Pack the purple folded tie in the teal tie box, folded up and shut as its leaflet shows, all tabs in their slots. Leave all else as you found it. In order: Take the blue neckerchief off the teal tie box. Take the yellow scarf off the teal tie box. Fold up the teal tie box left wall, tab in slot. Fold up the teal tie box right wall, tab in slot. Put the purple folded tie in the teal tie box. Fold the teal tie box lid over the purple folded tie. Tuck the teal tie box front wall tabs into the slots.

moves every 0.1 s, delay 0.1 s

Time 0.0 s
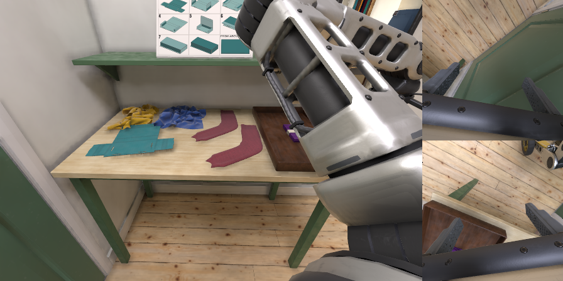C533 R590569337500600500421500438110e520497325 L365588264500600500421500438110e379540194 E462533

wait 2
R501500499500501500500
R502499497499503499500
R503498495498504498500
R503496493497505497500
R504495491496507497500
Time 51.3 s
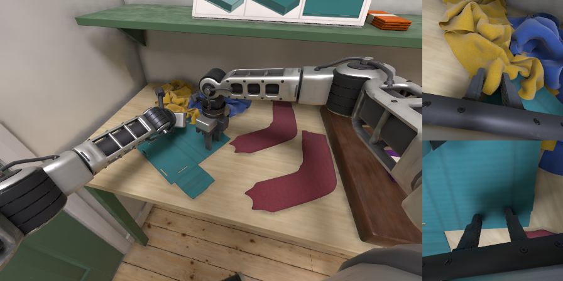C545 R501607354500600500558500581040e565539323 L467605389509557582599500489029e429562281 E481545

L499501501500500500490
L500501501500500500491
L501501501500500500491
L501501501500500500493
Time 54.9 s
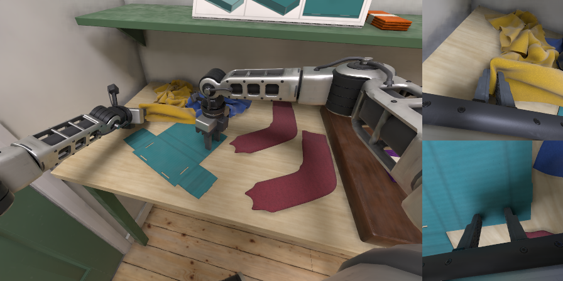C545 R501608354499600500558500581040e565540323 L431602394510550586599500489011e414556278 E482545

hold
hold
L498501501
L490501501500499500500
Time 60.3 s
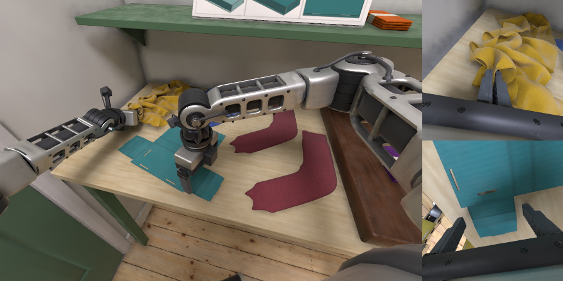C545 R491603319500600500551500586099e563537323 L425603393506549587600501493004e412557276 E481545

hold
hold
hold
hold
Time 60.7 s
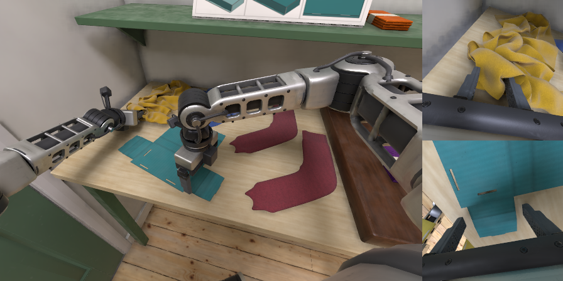C545 R491603319500600500551500586099e563537323 L425603393506549587600500493044e412557276 E482545

hold
L500495494
L499485483
L497479470493501503500
L498482458482504507500
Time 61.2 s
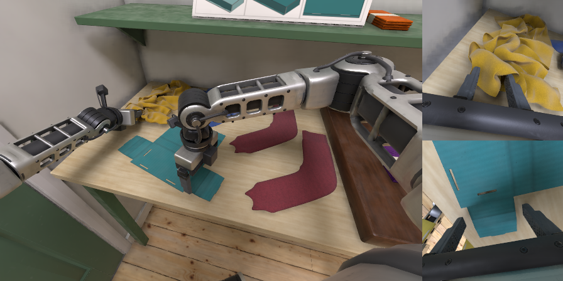C545 R491603319500600500551500586099e563537323 L424598386505552585600502493044e403556271 E481545

L500489452473506509500
L500498450466508510500
R500502501 L500502450462511510500
R500505501 L501502449461512509500
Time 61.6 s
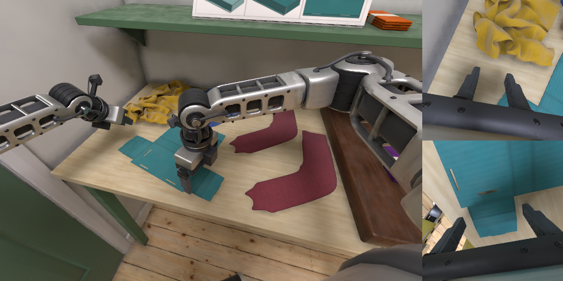C545 R491603319500600500551500586099e563537323 L424595368503581558598509482044e396545269 E482545

R499507500 L502502452463512506500
R499508500 L502502458467511504500
R500509500 L501506467474509503500
R500508500 L501511478482506502500
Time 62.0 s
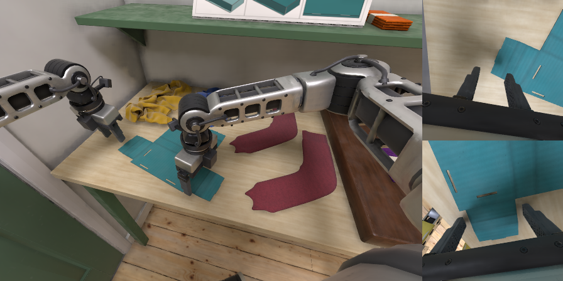C545 R491607319500600500551500586099e562539323 L424597348500600508592503461044e401537274 E482545

R500506500 L500512488490503501500
L500507495
hold
hold
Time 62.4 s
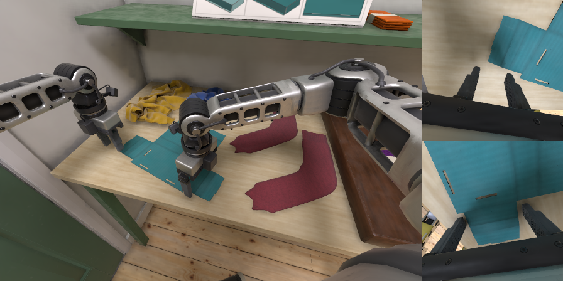C545 R491608319500600500551500586099e562540323 L424600344500600500591500458044e403539276 E482545

hold
R500500500500500500484 L500502501500500500460
L500504501500500499460
L500503501500501499460
R500500499500500500494 L500501501500500500489
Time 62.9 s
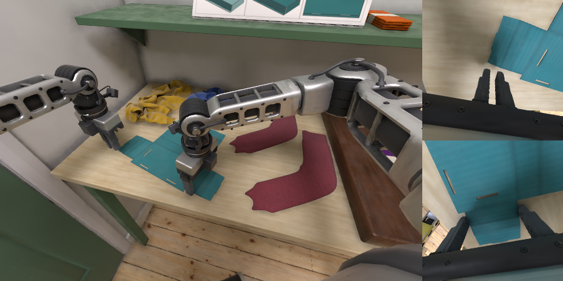C545 R491608319500600500551500586087e562540323 L424601345500600500591499458000e403539276 E481545

R502500496500499500500 L501500500
R504500492500497500500
R506500488500495500500
R507500486500494500500
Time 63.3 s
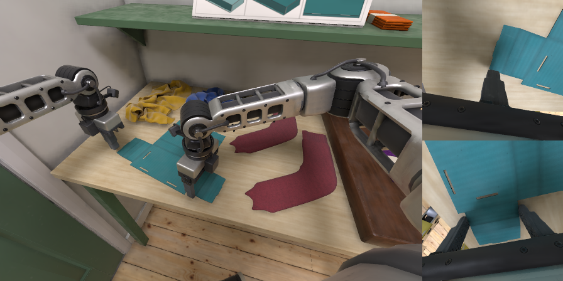C545 R493608316500600500548500588086e564540323 L424601345500600500591500458000e404539276 E481545

R507500487500495500500
R505500489500496500500
R503500494
hold
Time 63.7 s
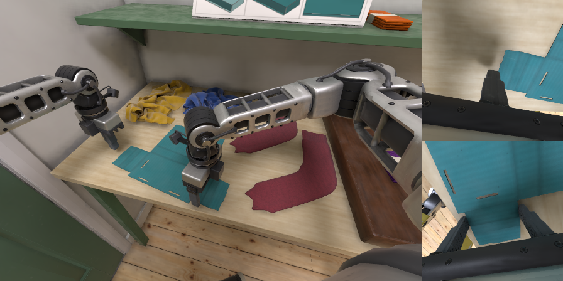C545 R495608312499600500542500591086e565540322 L424601345500600500591500458000e404539276 E481545

hold
hold
R500500500500500500514
R500500500500500500511
hold
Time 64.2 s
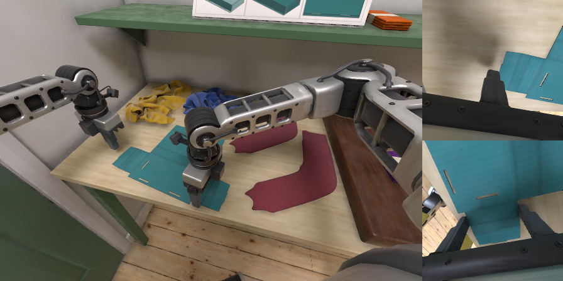C545 R495608312500600500542500591100e566540322 L424601345500600500591500458000e404539276 E482545

hold
R500498500
R500494500
R495492502500512501500e497495501
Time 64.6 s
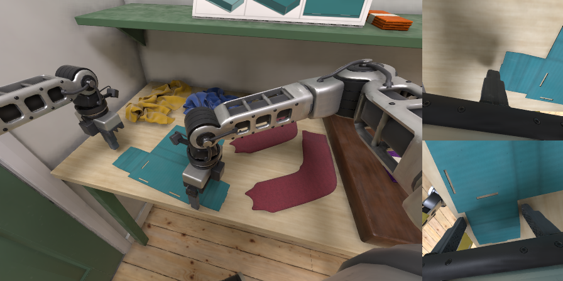C545 R495608311500600500542500591097e566540322 L424601345500600500591500458000e404539276 E482545

R488493506501532504500e497498501
R487495506502535505500e498500501
R493497503501519503500
hold
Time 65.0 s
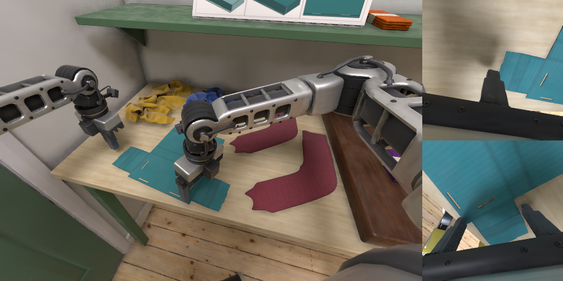C545 R492604313496600502571502571097e565539323 L424601345500600500591500458000e404539276 E482545

hold
hold
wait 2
R500501499
hold
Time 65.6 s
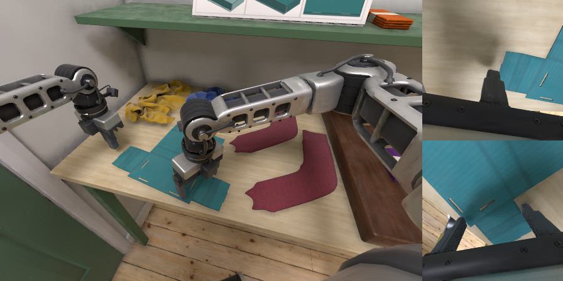C545 R491604313495600503573502568097e564538323 L424600345500600500591500458000e403539276 E482545

hold
hold
R492500504500522504460 L500502500
R485499508499544508460 L500503500
R482499509497551510460 L500504500
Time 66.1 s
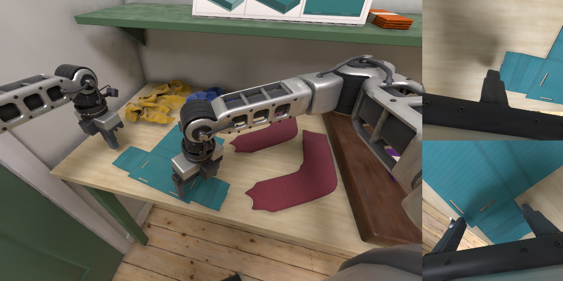C545 R490604314493600504581504558086e564539323 L424601345500600500591500458000e403539276 E482545

R481499509497551511460 L500504500
R481500509495552511460 L500505500
R483500508494548511481 L500505499
R489505505496530507500e499506499 L501504499
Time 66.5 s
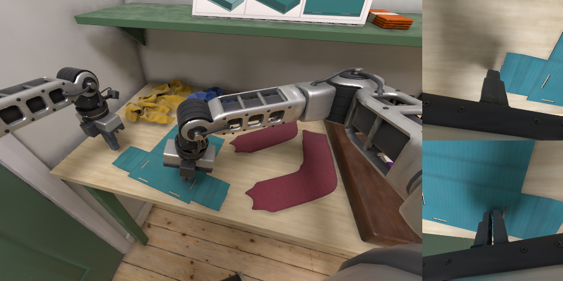C545 R481604318481598508595521476000e563546322 L424603345500600500591500458000e404540276 E482545

R496509502e499504499 L500503500
R500511500e500504499 L500502500
R500510500
R500507500500500500500
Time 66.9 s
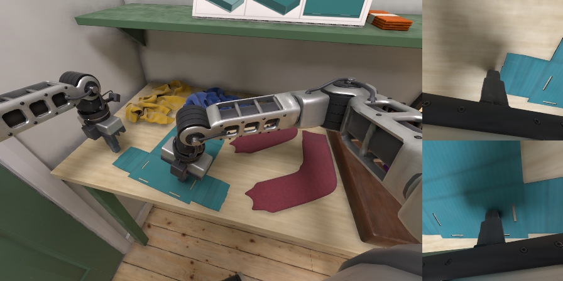C545 R479607319478597510588524459000e562548322 L424605344500600500591500458000e404541276 E482545

hold
hold
hold
L500505501
L499510501
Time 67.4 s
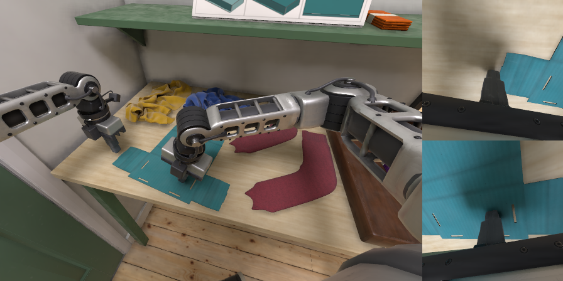C545 R479607319478597510588525459000e562548322 L424604345500600500591500458000e404541276 E482545

L500511500
L501507500
L503504499
L504502498
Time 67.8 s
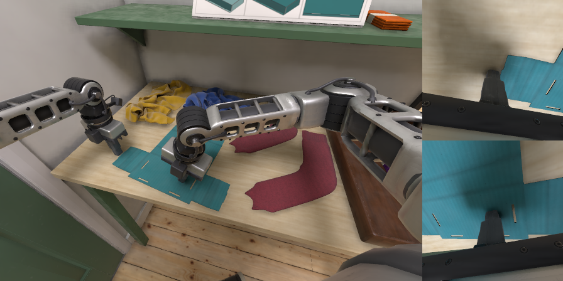C545 R479607319478597510588525459000e562548322 L424608344500600500591500458000e404542276 E482545

L504501498
L503501499
L502499500
L502498500
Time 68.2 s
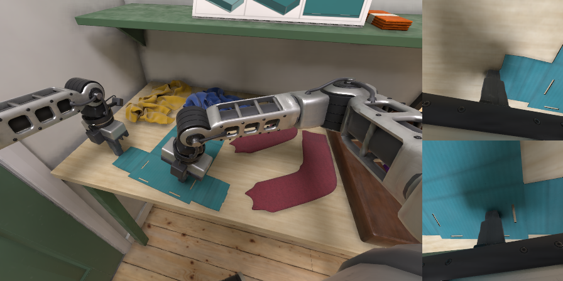C545 R479607319478597510588524459000e562548322 L425608344500600500591500458000e404542276 E482545

L503495499
L504492499
L505490498
L508490497
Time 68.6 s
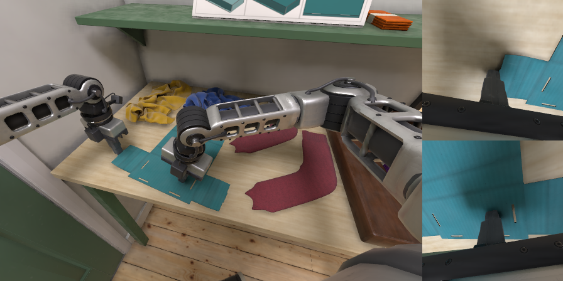C545 R479607319478597510588524459000e562548322 L425605344499600500591501459000e403541276 E482545

L511491496
L514492494
L516495493
L515500494
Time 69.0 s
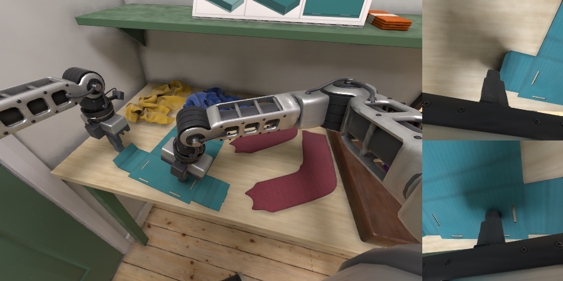C545 R479607319478597510588524459000e562548322 L429601342499600500591501458000e403539276 E482545

L513509495
L510517496
L508520497
L507513497
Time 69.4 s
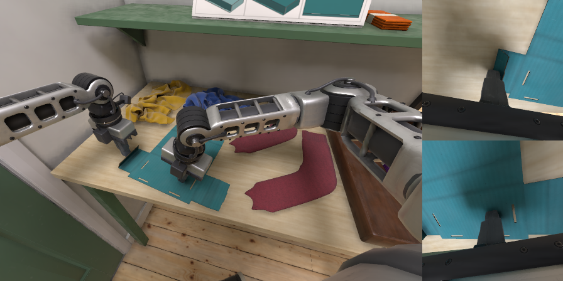C545 R479607319478597510588525459000e562548322 L434604340500600500591500458000e403541276 E481545

L504509498
hold
L496500502
L491497504
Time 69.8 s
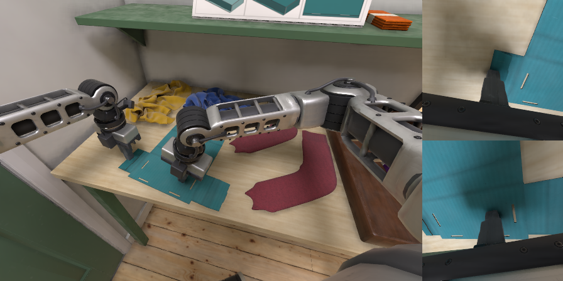C545 R479607319478597510588525459000e562548322 L435607339500600500591500458000e403542276 E482545

L486499507
L486503507
L491505505
L496505502
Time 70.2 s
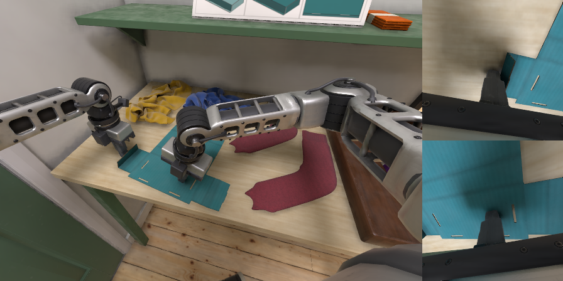C545 R479607319478597510588525459000e562548322 L430607342500600500591500458000e403542276 E482545

L499504501
hold
hold
hold
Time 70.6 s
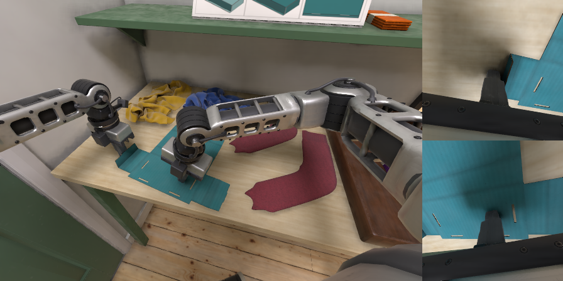C545 R479607320478597510588525459000e562548322 L430608342500600500591500458000e404543276 E481545

hold
L504502498
L507502497
L507502497
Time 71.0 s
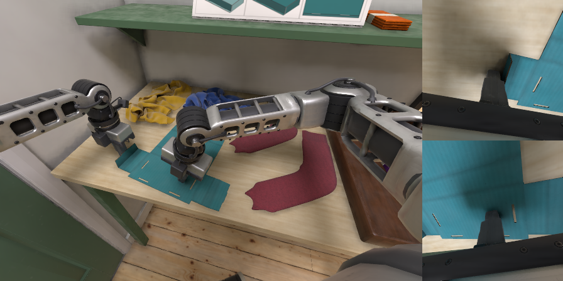C545 R479607319478597510588524459000e562548322 L431608341500600500591500458000e403543276 E482545

L505501498
L503498499
L503494499
L503490499
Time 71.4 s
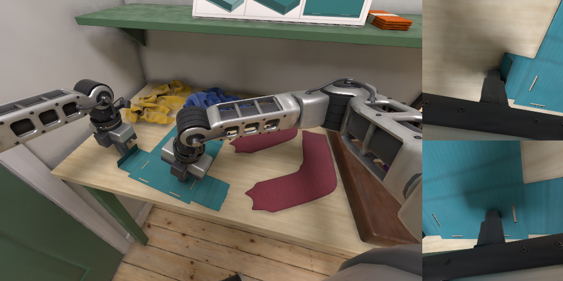C545 R479607319478597510588524459000e562548322 L432607341500600500591500458000e403542275 E482545

L505488498
L508487497
L510486496
L513488494
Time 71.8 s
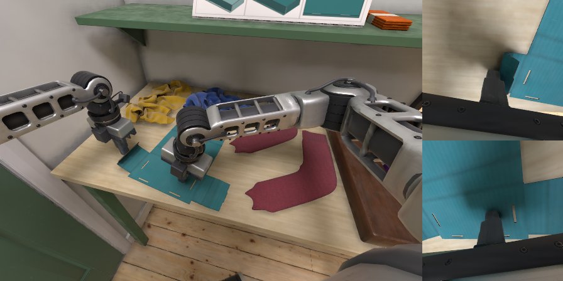C545 R479607319478597510588524459000e562548322 L434601340499600500591501458000e403539275 E482545

L515492493
L517495493e501495501
L517497493e502495502
L516497494
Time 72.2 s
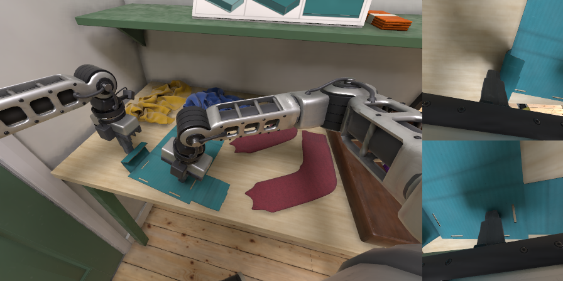C545 R479607319478597510588525459000e562548322 L440598337500600500591500458000e403537276 E482545

L515499494
L512501495
L509503496
L505505498
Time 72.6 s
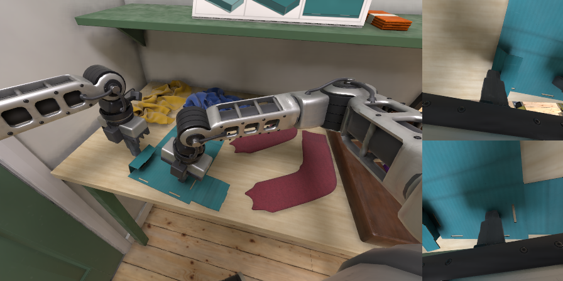C545 R479607319478597510588525459000e562548322 L445598335500600500591500458000e403537276 E482545

L502506499
L498505501
L496504502
hold
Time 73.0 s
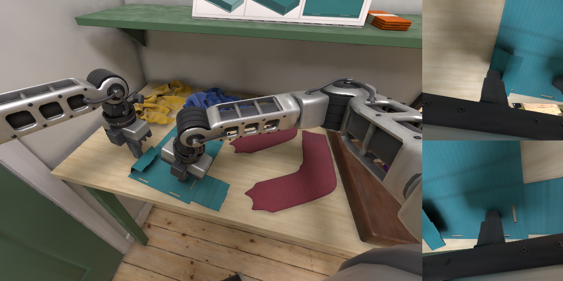C545 R479607319478597510588525459000e562548322 L445600334500600500591500458000e404538276 E481545

hold
hold
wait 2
L500501501
hold
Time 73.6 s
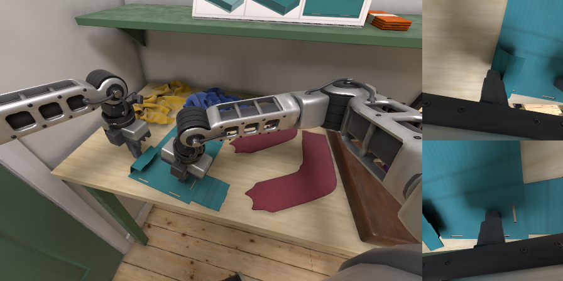C545 R479607319478597510588525459000e562548322 L445600335500600500591500458000e404538276 E482545

L500501501
hold
hold
L495498503
L490495506
